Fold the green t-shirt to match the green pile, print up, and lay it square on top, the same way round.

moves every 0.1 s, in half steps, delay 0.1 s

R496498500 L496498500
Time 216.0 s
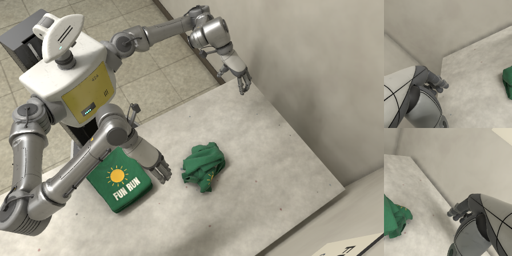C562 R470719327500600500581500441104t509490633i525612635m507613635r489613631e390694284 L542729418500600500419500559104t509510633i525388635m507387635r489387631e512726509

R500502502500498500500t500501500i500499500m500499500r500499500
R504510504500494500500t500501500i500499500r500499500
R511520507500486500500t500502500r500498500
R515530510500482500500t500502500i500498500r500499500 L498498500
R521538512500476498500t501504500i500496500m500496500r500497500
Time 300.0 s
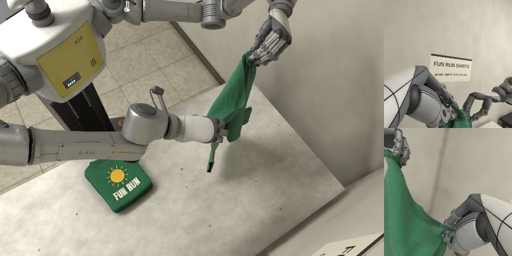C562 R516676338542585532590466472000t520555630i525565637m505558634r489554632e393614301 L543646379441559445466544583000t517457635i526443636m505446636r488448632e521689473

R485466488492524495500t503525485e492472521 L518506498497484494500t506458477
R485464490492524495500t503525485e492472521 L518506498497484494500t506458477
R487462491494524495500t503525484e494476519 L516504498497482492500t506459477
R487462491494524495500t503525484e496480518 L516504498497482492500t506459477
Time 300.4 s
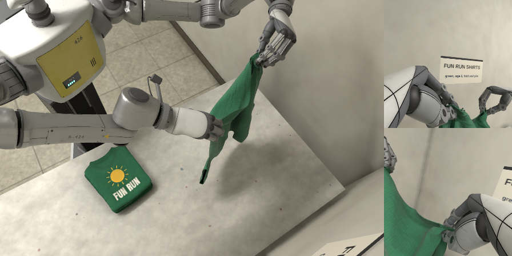C562 R514669336550584520582461459000t520555630i525565637m505558634r489554632e390608305 L548647378450560437459547578000t517457635i526443636m505446636r488448632e521691476

R485460490492526495500t503525485e498484516 L514506498499484494500t506459477
R485458490492526495500t503525485e498486516 L516506498499484494500t506459477
R487460491494524495500t503525485e502482522 L516506498497482494500t506459477
R487458493494524495500t503525485e503474530 L516506498497482494500t506459477
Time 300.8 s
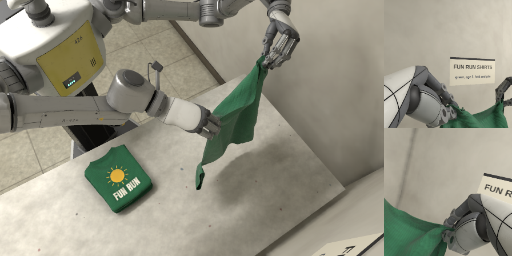C562 R512661333555583507573456447000t520555630i525565637m505558634r489554632e387604308 L552649377461561431452551572000t517457635i526443636m505446636r488448632e520693479

R487462493494522497500t503525485e504472535 L514506498497484494500t506459477
R488466495494520497500t503525485 L512504497497486494500t506459477
R490472495494516497500t503525485 L508502497498490496500t506459477
R492478495496512498500t503525485 L504502496498494498500t506459477
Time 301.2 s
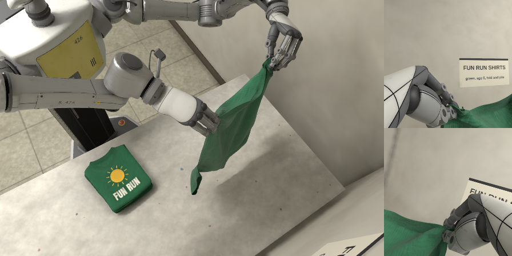C562 R511653331557582495563453438000t520555630i525565637m505558634r489554632e387598315 L557651377471561426447554565000t517457635i526443636m505447636r488449632e519695481

R494488495498506498500t503525485 L500500496498496498500t506459477
Rt503525485 Lt506459477
R496498500t503525485 Lt506459477
Rt503525485 Lt506459477
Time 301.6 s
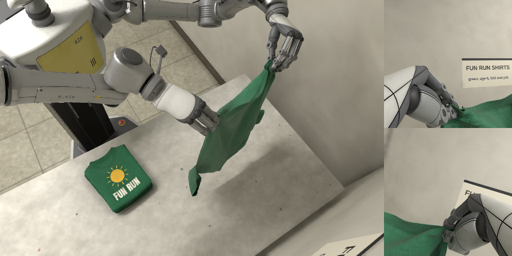C562 R510651330558581492560451436000t520555630i525565637m505558634r489554632e386596317 L558651376474560425446555563000t517457635i526443636m505447636r488449632e519696481

Rt503525485 Lt506459477
Rt503525485 Lt506459477
Rt503525485 Lt506459477
R498498500t503525485 Lt506459477
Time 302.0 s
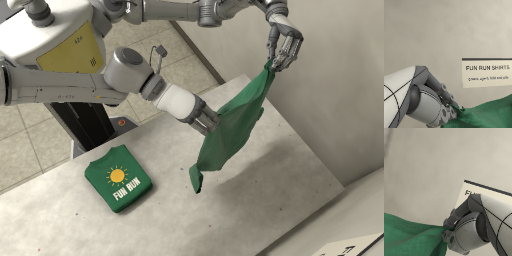C562 R510651330558581492560451436000t520555630i525565637m505558634r489554632e387596317 L558651376474560425446555563000t517457635i526443636m505447636r488449632e519696481

Rt503525485 Lt506459477
Rt503525485 Lt506459477
Rt503525485 Lt506459477
Rt503525485 Lt506459477
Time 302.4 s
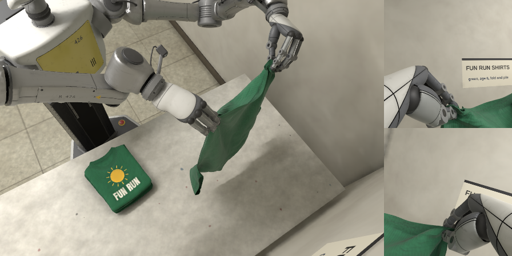C562 R511651330558581492560451436000t520555630i525565637m505558634r489554632e387596317 L558651376474561425446555563000t517457635i526443636m505447636r488449632e519696481

Rt503525485 Lt506459477
Rt503525485 Lt506459477
Rt503525485 Lt506459477
Rt502525485 Lt506459477
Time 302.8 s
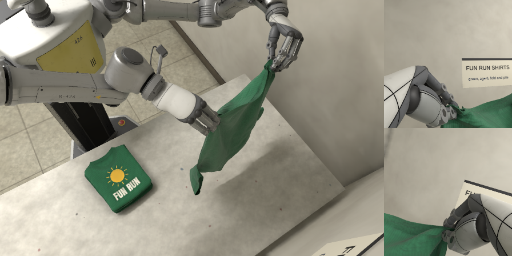C562 R511651330558581492560451436000t520555630i525565637m505558634r489554632e387596317 L558651376474560425446555563000t517457635i526443636m505447636r488449632e519696481

Rt502525485 Lt506459477
Rt502525485 Lt506459477
Rt502525485 Lt506459477
Rt502525485 Lt506459477
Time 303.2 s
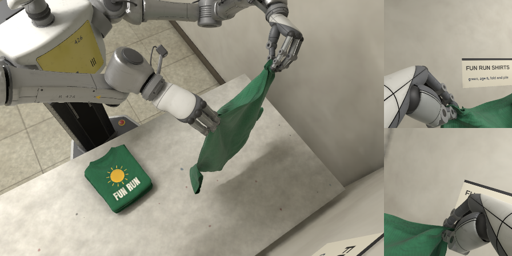C562 R511651330558581492560451436000t520555630i525565637m505558634r489554632e387596317 L558651376474560425446555563000t517457635i526443636m505447636r488449632e519696481

Rt502525485 Lt506459477
Rt502525485 Lt506459477
Rt502525485 Lt506459477
Rt502525485 Lt506459477
Rt502525485 Lt506459477
Rt502525485 Lt506459477
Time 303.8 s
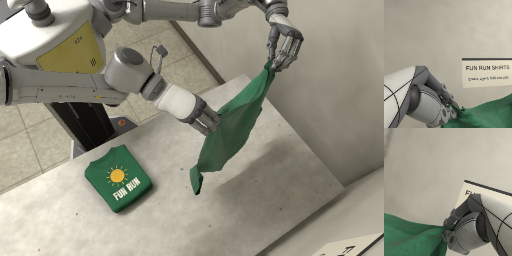C562 R511651330558581492560451436000t520555630i525565637m505558634r489554632e387596317 L558651376474560425446555563000t517457635i526443636m505447636r488449632e519696481

Rt502525485 Lt506459477
Rt502525485 Lt506459477
Rt502525485 Lt506459477
Rt502525485e509510491 Lt506459477
Rt502525485e514538459 Lt506459477
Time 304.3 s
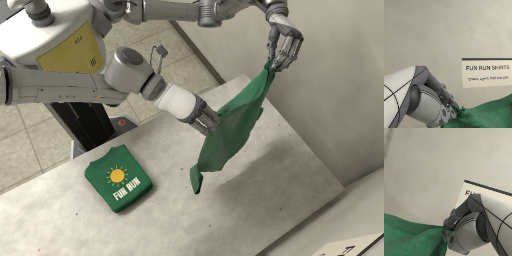C562 R511651330558581492560451436000t520555630i525565637m505558634r489554632e387596317 L558651376474560425446555563000t517457635i526443636m505447636r488449632e519696481

R496500500t502525485e521566432 Lt506459477
Rt502525485e526584424 Lt506459477
Rt502525485e530588431 Lt506459477
Rt502525485e533594437 Lt506459477
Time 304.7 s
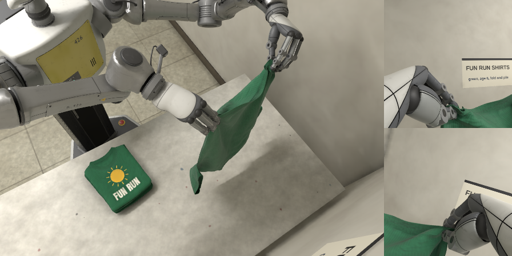C562 R511652330557582492560452436000t520555630i525565637m505558634r489554632e389607306 L558651376474561425446555563000t517457635i526443636m505447636r488449632e519696481

R496496502t502525485e536596444 L494496501t506459477
Rt502525485e539602452 Lt506459477
Rt502525485e544606461 Lt506459477
Rt502525485e548610469 Lt506459477
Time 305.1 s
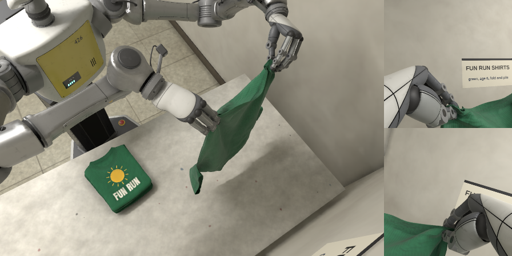C562 R510651331557582492560452436000t520555630i525565637m505558634r489554632e396625294 L557651376474560425446555563000t517457635i526443636m505447636r488449632e519696482

Rt502525485e551612477 Lt506459477
Rt502525485e555614490 Lt506459477
Rt502525485e556614500 Lt506459477
Rt502525485e561618513 Lt506459477
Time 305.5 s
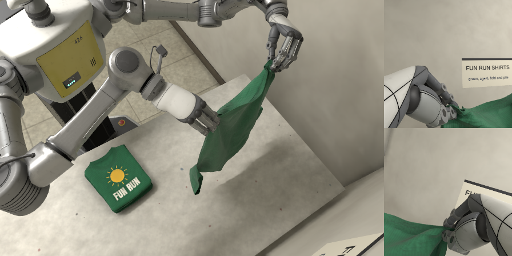C562 R511651330557582492560452436000t520555630i525565637m505558634r489554632e405648289 L557651376474561425446555563000t517457635i526443636m505447636r488449632e519696482

Rt502525485e564618525 Lt506459477
Rt502525485e566612537 Lt506459477
R498498502t502525485e565608549 Lt506459477e501502494
Rt502525485e572620564 Lt506459477
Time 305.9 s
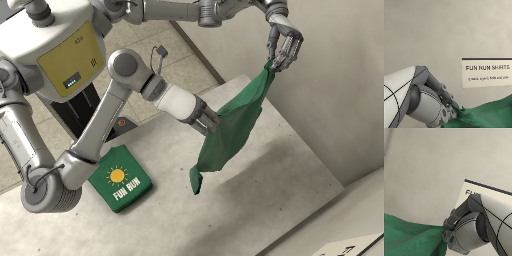C562 R511651330557581492560452436000t520555630i525565637m505558634r489554632e416668292 L558651376474561425446555563000t517457635i526443636m505447636r488448632e519696482

R498504500500502500500t502525485e549584550 Lt506459477
Rt502525485e516524520 Lt506459477e502496498
Rt502525485 Lt506459477
Rt502525485 Lt506459477
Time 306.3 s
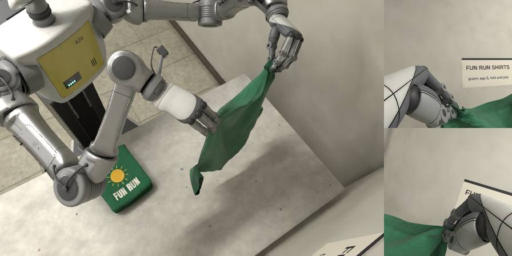C562 R511652330557582492560452436000t520555630i525565637m505558634r489554632e425684301 L558651376474561425446555564000t517457635i526443636m505447636r488449632e519696482

Rt502525485 Lt506459477
Rt502525485 Lt506459477
Rt502525485 Lt506459477
Rt502525485 Lt506459477
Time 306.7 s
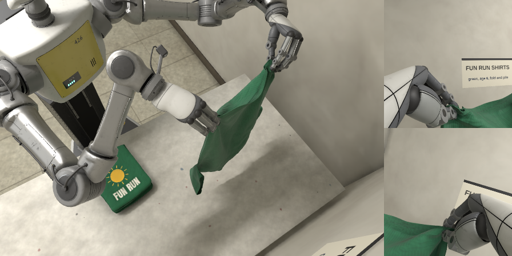C562 R511652330558581492560451436000t520555630i525565637m505558634r489554632e425684301 L557651376474561425446555563000t517457635i526443636m505447636r488449632e519695482

Rt502525485 Lt506459477
R494498499t502525485 L496496500t506459477
R492498497t502525485 L498496502t506459477
R492498495t502525485 L500498504t506459477
R490498495t502525485 L502498504t506459477
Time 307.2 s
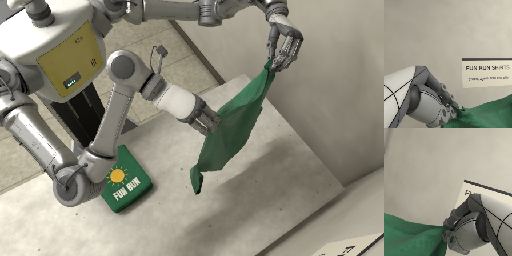C562 R510652330558581492560451436000t520555630i525565637m505558634r489554632e425684301 L558651376474561425446555563000t517457635i526443636m505447636r488449632e519695482

R490498495t502525485 L502498504t506459477
R489498493t502525485 L501496506t506459477
R489498493t502525485 L501496506t506459477
R490498495t502525485 L501498506t506459477
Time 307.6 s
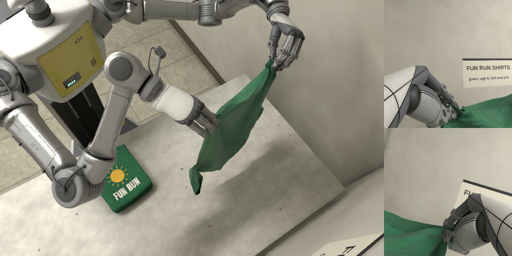C562 R509652329558581492560451436000t520555630i525565637m505558634r489554632e424684300 L559651377474560425446555563000t517457635i526443636m505447636r488449632e519695482

R492498495t502525485 L500498504t506459477
R492498495t502525485 L500498502t506459477
Rt502525485 Lt506459477
Rt502525485 Lt506459477
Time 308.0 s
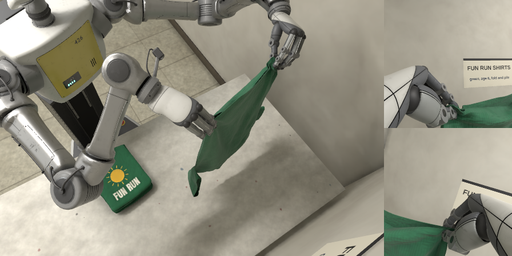C562 R508652328558581492560451436000t520555630i525565637m505558634r489554632e424685299 L560651378474560425446555563000t517457635i526443636m505447636r488449632e519695483

Rt502525485 Lt506459477
Rt502525485 Lt506459477
Rt502525485 Lt506459477
Rt502525485 Lt506459477
Rt502525485 Lt506459477
Rt502525485 Lt506459477
Rt502525485 Lt506459477
R501498494t502525485 L501498494t506459477
R509498487t502525484 L509498487t506459477
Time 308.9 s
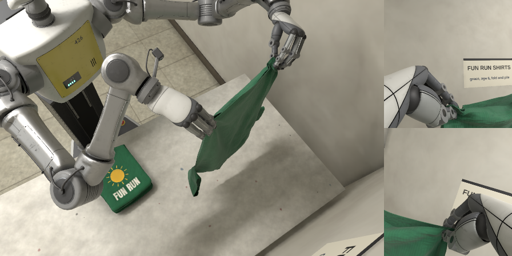C562 R508652328558581492560451436000t520556630i525565637m505558634r489554632e424685299 L560651378474560425446555563000t517457635i526443636m505447636r488449632e519695483

R519500476t502525484 L519500476t506459477
R528502467t502525485 L526502467t506459477
R535506459t502525485 L533504457t506459477
R539508456t502525485 L539508454t506459477
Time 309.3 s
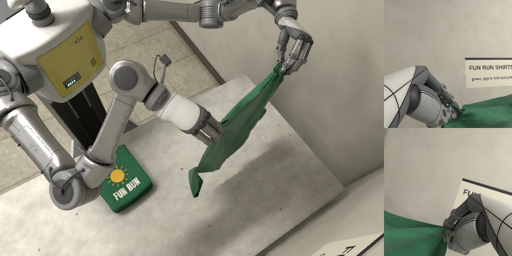C562 R514652323557582492560452436000t520556629i525565637m505558634r489554632e423685299 L565652373473560425446555564000t517457635i526443636m505447636r488448632e520694477

R541512454t502525485 L539510454t506459477
R539514456t502525485 L537512454t506459477
R537516458t502525485e496506498 L537516456t506459477
R537518460t502525485e496504498 L535518457t506459477
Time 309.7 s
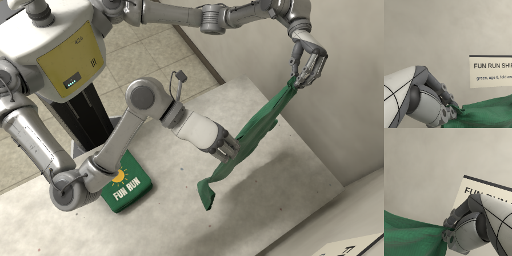C562 R523655313557582492560452436000t520556630i525565637m505558634r489554632e423686299 L574655363473560425446555564000t517457635i526443636m505447636r488448632e521691466

R535522459t502525485 L535520459t506459477
R534524461t502525485 L534522461t506459477
R534524461t502525484 L532526461t506459477
R534526461t502525484 L530526461t506459477
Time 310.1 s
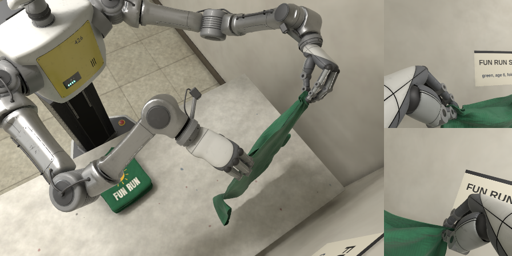C562 R531660305557582492560452436000t520556630i525565637m505558634r489554632e422687299 L582660355473560425446555564000t517457635i526443636m505447636r488448632e521688456

R532534461t502525485 L532530461t506459477
R532542461t502525485 L532538461t506459477
R526546469t502525485 L524544466t506459477
R514546479t502525485 L515546477502498498500t506459477
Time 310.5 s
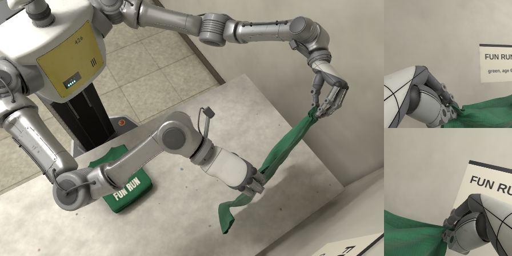C562 R539668297557582492560452436000t520556629i525565637m505558634r489554632e423690300 L590667347473560425446555564000t517457635i526443636m505447636r488448632e520683444

R500546496498498500500t502525485 L500544498502500496500t506459477
R487544513498496502500t502525485e485528494 L484544514505502494500t506459477
R473544525498494502500t502525485 L471544527505502494500t506459477
R464544532498494502500t502525484 L462544534504502496500t506459477
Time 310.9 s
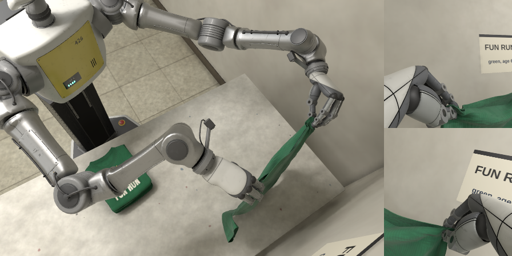C562 R539678297557582492562452438000t520556630i525565637m505558634r489554632e421695300 L590678346474563427448555565000t517457635i526443636m505447636r488448632e520686443

R462546534500494504500t502525484 L460546536504502496500t506459477
R462546536500494504500t502525485 L462546536504504496500t506459477
R464546534498494504500t502525485 L462546534505504494500t506459477e495544546
R466546533498494504500t502525485 L464542532505504494500t506459477
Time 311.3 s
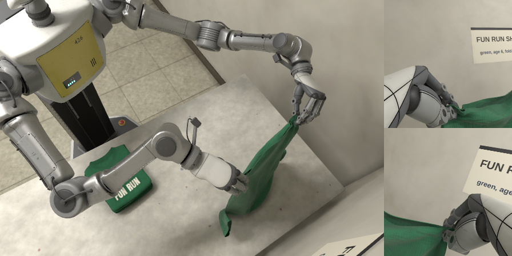C562 R532688304556583494565452441000t520556629i525565637m505558634r489554632e416704298 L583688354475566429451554568000t517457635i526443636m505447636r488449632e519700454

R469544531498494504500t502525485 L465542530505506494500t506459477
R467544531499492506500t502525485e476526495 L467542531507506495500t506459477
R467544531497492506500t502525485e476524495 L467544531507506495500t506459477
R467544531498492504500t502525485e478526498 L465542530507504495500t506459477
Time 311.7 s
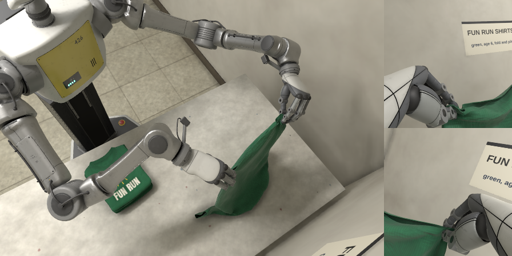C562 R526698311553584495569453445000t520556629i525565637m505558634r489554632e411711297 L577697360476570433455554572000t517457635i526443636m505447636r488449632e517708464

R467544531498492504500t502525485 L465542530505504494500t506459477
R469542531500492504500t502525485 L467540531505506494500t506459477
R467544531499494506500t502525485 L467542531507506495500t506459477
R466544533497494506500t502525485 L467542531507504495500t506459477
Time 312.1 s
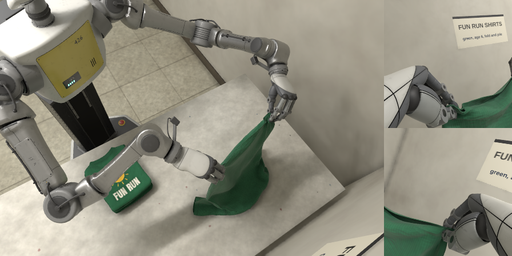C562 R519707318551586496573454450000t520556629i525565637m505558634r489554632e405718297 L570707367477573436460553575000t517457635i526443636m505447636r488449632e514715473

R466542533498492504500t502525485 L464542532507504495500t506459477
R466542533498492504500t502525484 L464540532507506493500t506459477
R467542531498492504500t502525484 L464540532507506493500t506459477
R467542531497492506500t502525485e478520500 L464540532505504494500t506459477
